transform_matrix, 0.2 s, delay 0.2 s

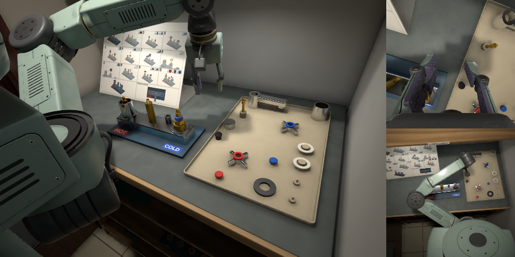R 654 44 136, 26 13 -96, 44 -90 0, 49. Base. Camera 190 -288 403, 61 53 -59, 61 -79 -9
matrix: 0.859 0.440 0.260 0.654 0.420 -0.898 0.131 0.044 0.291 -0.003 -0.957 0.136; gripper: 0.049
base: 0.000 0.000 0.000

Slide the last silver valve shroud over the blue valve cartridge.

matrix: 0.883 0.366 0.294 0.707 0.348 -0.931 0.111 -0.034 0.314 0.004 -0.949 0.116
